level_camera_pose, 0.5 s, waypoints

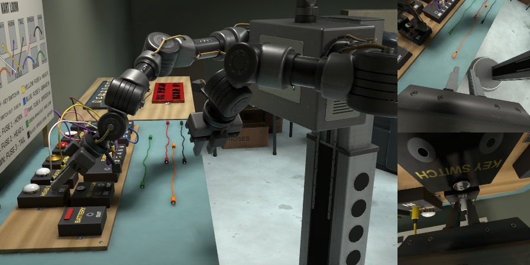R -365 471 1086, -71 69 -13, 18 0 -98, 15. L 9 355 1008, -23 77 60, 93 0 36, 23. Base. Camera 536, 0 30 95, 100 1 0
R409618522429569487518500402015 L502589502477577560593500536023 B500500500

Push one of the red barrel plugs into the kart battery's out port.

R411616522429569486518500402020 L504589498476576560593500537023
